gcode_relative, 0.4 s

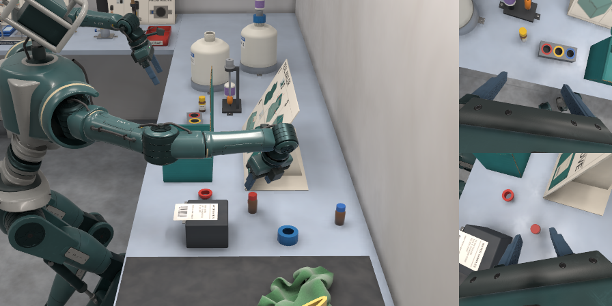R 442 -523 111, -1 51 -86, 100 1 0, 56. L 475 196 174, 36 -22 -91, -50 -87 1, 110. Base. Camera -345 -1696 978, 45 75 -48, 86 -51 0

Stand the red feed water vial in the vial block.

T1 G91 G1 X0.2 Y-0.7 Z-19.8 A0.2 B0.2 C-0.1 S45.7
